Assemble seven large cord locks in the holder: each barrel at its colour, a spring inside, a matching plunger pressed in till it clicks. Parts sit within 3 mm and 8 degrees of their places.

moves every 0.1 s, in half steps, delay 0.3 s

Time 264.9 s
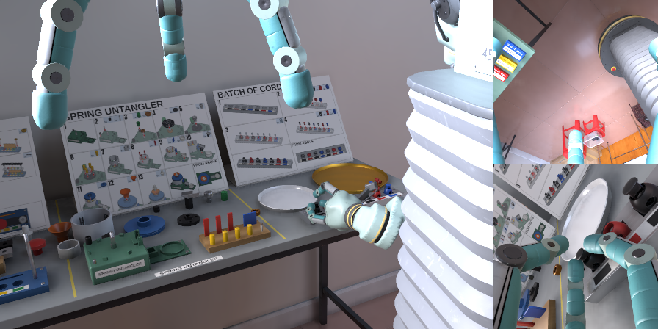C520 R539628522458515590506599486019t500483647i515509646m484509647e619587498 L489515328500600500485500599142t500582647i571459647m429459647e552466299

R512452486497502501500
R511446492495502506500
R512458504486504515500
R515474514477506524500
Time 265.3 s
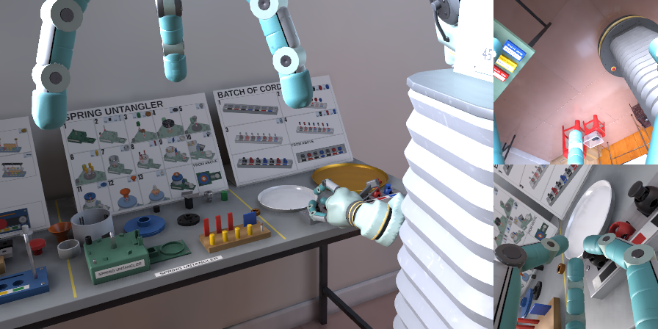C520 R539624520458516590506599486018t500483647i515509646m485509647e620587498 L488515328500600500485500599142t500582647i571459647m429459647e552466299

R522488524464512538500e530482512
R527494531452516548500
R534494539440526559500
R541494544429534568500
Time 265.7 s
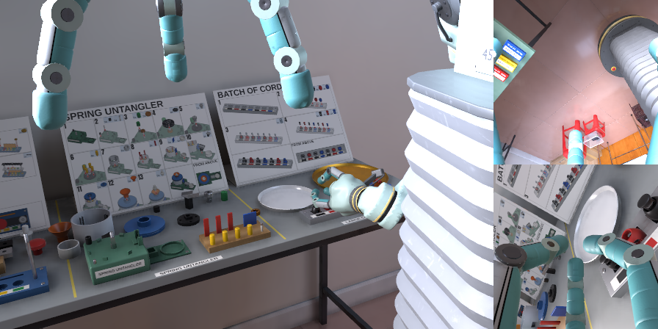C520 R541618520459519589499598478018t500483647i515509646m485509647e625585498 L489515328500600500485500599142t500582647i571459647m429459647e552466299

R545494549422544573500
R548494552420550577500
R548494552419558574500e555476478
R548494552421566570500e545482473
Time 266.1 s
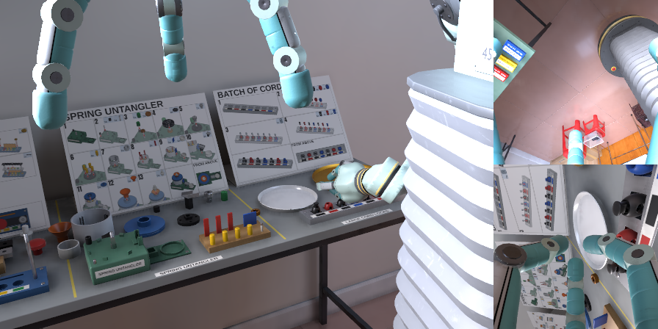C520 R547618528463540584458573447018t500483647i515509646m485509647e633580500 L489515328500600500485500599142t500582647i571459647m429459647e552466299

R547492554423574565500e525496468
R547492554425580561500e511506465
R547494554428584556500e493518470
R547496554431588551500e476526477
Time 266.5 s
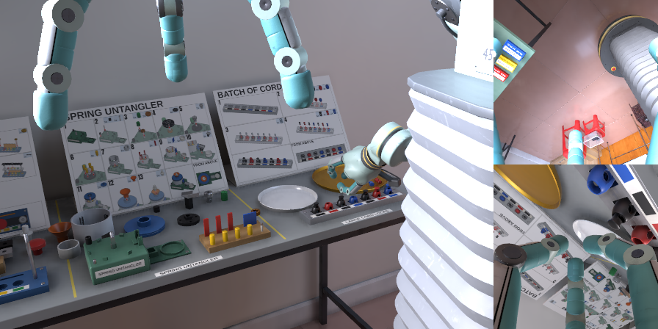C520 R556618536468563571416516448018t500483647i515509646m485509647e644576496 L489515328500600500485500599142t500582647i571459647m429459647e552466299

R547496554433594545500e456532490
R547496554434600539500e444532506
R545496553438604532500e436530526
R545496553440606526500
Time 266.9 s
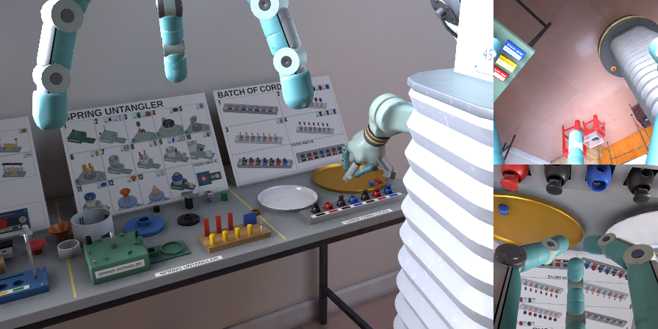C520 R563618545475579556403475492018t500483647i515509646m485509647e644577491 L489515328500600500485500599142t500582647i571459647m429459647e552466299

R544498555444608519500
R545498553447608512500
R541496549454602504500
R539498544461592498500
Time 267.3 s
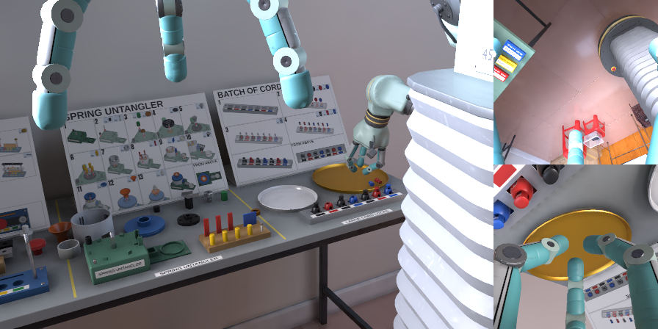C520 R571618554485593534427466560018t500483647i515509646m485508647e635582494 L489515328500600500485500599142t500582647i571459647m429459647e552466299

R532504536470578497500e486472560
R526512528478562496500e486480542
R517518520485544495500e483492525
R512518512491528496500
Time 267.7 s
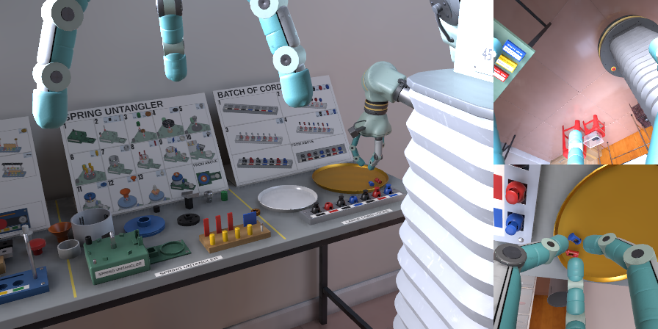C520 R580618563496599509486490599018t500483647i515509646m485508647e629579507 L489515329500600500485500599142t500582647i571459647m429459647e552466299

R507514504495514497500
hold
R503500499
hold
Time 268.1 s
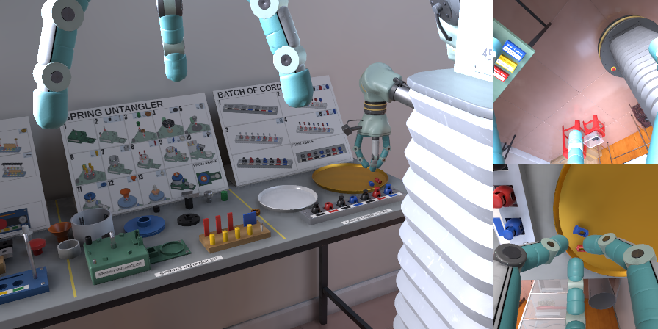C520 R583622566500600501512499599018t500483647i515509646m485508647e626577512 L489515329500600500485500599142t500582647i571459647m429459647e552466299

hold
hold
hold
hold
Rt500505500i502501500m499501500
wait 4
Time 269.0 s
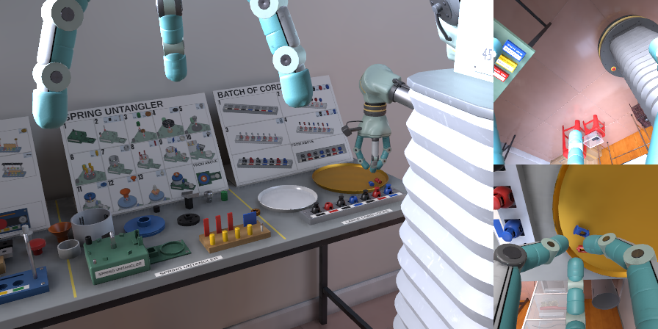C520 R583622566500600500513500599018t500484647i515509646m485509647e626577513 L489515329500600500485500599142t500582647i571459647m429459647e552466299

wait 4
R501516498
R501534498
R501546498502502501500
R500542500
R503538499
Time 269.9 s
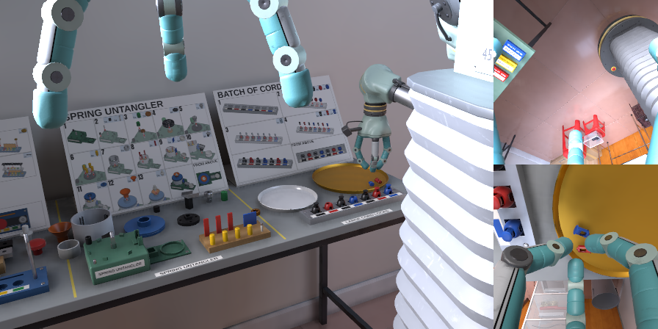C520 R583623566500600500513500599017t500488647i516510646m484509647e626577512 L489515329500600500485500599142t500582647i571459647m429459647e552466299

R503532499
R503524499e486510488
R503518499
hold
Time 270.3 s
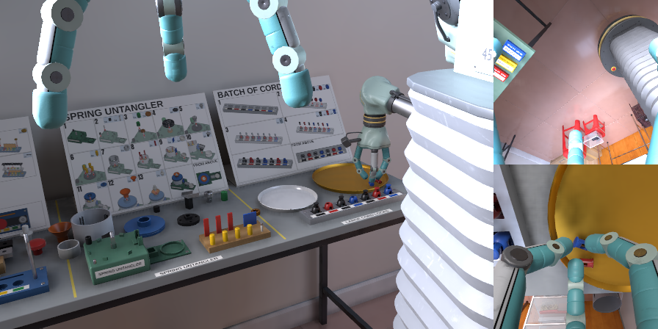C520 R583631566500600500514500599017t500488647i516510646m484509647e623581509 L488515329500600500485500599142t500582647i571459647m429459647e552466299

hold
Rm499500500
hold
hold
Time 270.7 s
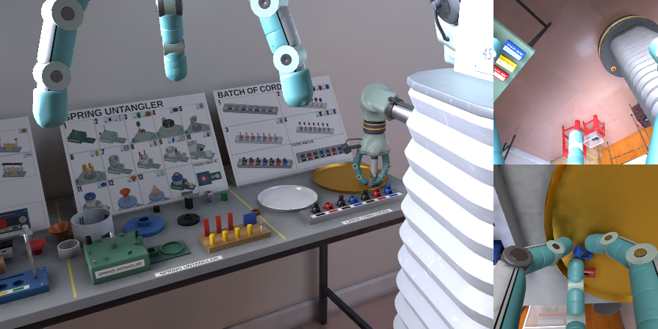C520 R583635566500600501514499599017t500488647i516510646m484509647e621582507 L489515329500600500485500599142t500582647i571459647m429459647e552466299

Rt500505500i496498500m504498500
hold
Rt500505500i496498500m504498500
Rt500504500i496497500m504498500
Ri496497500m504498500
Rt500501500i500499500m502499500
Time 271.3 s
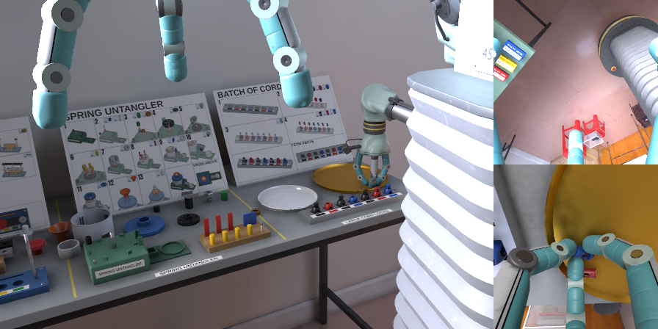C520 R583635566500600501514499599010t500493647i514508646m486508647e621582507 L489515329500600500485500599142t500582647i571459647m429459647e552466299

Rt500503498i496498498m504498498
Rt500505497i494497496m506497496
R500492500m505497497
R500476500t500504498i495497497
R502452501
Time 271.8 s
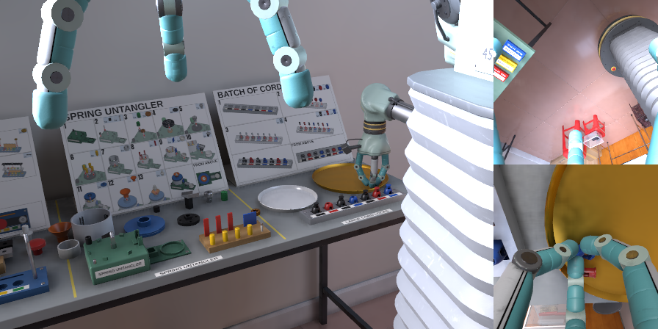C520 R583635566500600501514499599006t500494647i512507647m488507647e621582507 L489515328500600500485500599142t500582647i571459647m429459647e552466299

R503430499
R501422498499494502500
R500426496504486502500e526474524
R498446490507472504500e521490503
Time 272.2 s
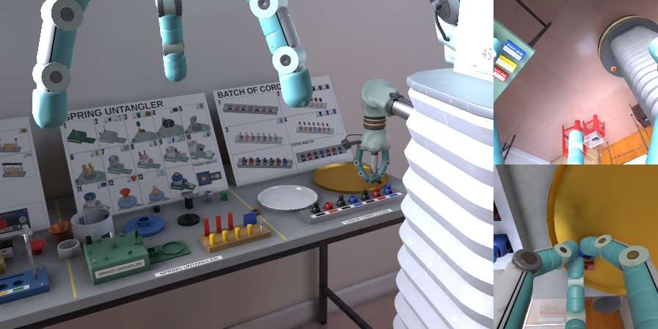C520 R583630566500600501514499599005t500495646i511507646m489506646e622581508 L488515329500600500485500599142t500582647i571459647m429459647e552466299

R495470484515458505500e510510476
R493488479522440504500e506526452
R489496472531422504500e508534430
R486498464540406500500e516534417
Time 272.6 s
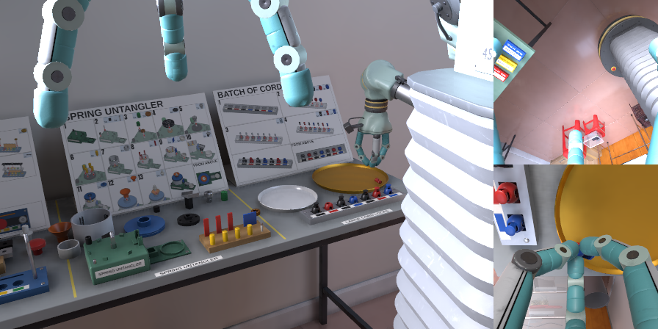C520 R582618565498600504503496600005t500495646i511507646m489506646e627577511 L489515329500600500485500599142t500582647i571459647m429459647e552466299

R484500461547394494500e533524409
R485500459554386486500e550510411
R485500459559384480500e565494418
R483498458562388473500e574480427
